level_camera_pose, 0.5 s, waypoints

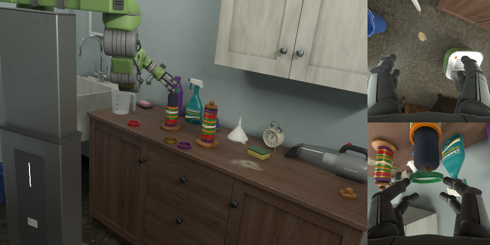R -14 399 1839, 81 58 10, -12 0 99, 66, tips 18 -45 147, 18 37 147, -18 32 146, -18 -31 146. L -727 588 1770, 0 100 0, 92 0 -39, 126, tips 18 74 147, 18 -74 147, -18 -74 147, -18 74 147. Base. Camera 646, 3 31 95, 100 -9 0
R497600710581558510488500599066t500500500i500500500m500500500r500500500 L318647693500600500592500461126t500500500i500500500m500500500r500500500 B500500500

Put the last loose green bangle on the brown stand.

R496609710582556511488499599051t500504500i500494499r500501500
